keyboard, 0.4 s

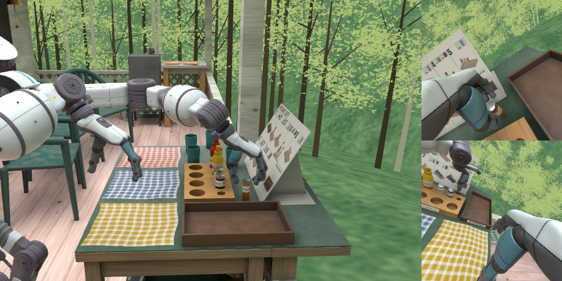R -271 435 1043, 0 100 0, 97 0 -26, 119, tips 21 -14 152, 30 130 154, 6 130 155. L 128 547 1252, 0 100 1, -100 0 -6, 46, tips 21 -25 153, 34 -91 154, 9 -92 154. Base. Camera 633, 0 31 95, 100 -1 0

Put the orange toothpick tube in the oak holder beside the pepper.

L> f12 x1
